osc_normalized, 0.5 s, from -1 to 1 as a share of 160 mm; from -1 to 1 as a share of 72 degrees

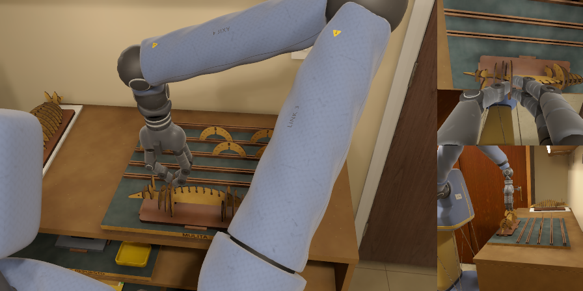R 586 -48 154, 2 -6 -100, 1 -100 6, 0, tips 0 -9 176, 15 11 178, -15 11 177. Base. Camera -147 -307 905, 75 14 -65, 14 -99 -4

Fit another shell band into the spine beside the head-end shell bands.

[0.004, 0.004, -0.038, -0.003, 0.001, 0.000, 1.00, 0.000, 0.000, 0.000, 0.000, -0.007, 0.000, 0.000, 0.000, 0.000, 0.000, 0.000, 0.000]
